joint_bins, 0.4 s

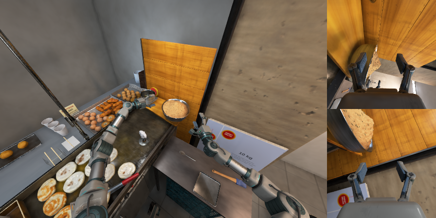R joints 79 32 -80 101 -12 -40 14, 686 -12 1040, 89 45 2, 12 -28 95, 77. L joints 69 44 -40 56 121 -42 38, 775 355 1035, 79 -60 -12, 20 8 98, 76. Torso joints 282. Base. Camera 128 31 1592, 69 26 -67, 35 -94 0

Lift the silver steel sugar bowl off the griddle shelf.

147 102 110 99 151 101 111 197 142 118 123 106 120 121 116 203 128 128 128 128
